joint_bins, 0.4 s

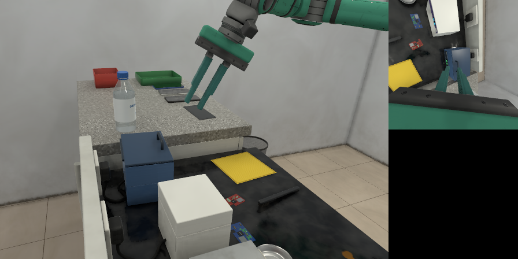R joints -28 95 -87 98 -105 74 -33, 252 697 251, 8 45 -89, 30 84 45, 24. Camera -357 949 462, 85 -35 -40, -37 -93 4

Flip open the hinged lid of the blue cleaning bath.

133 110 113 113 100 87 83 48
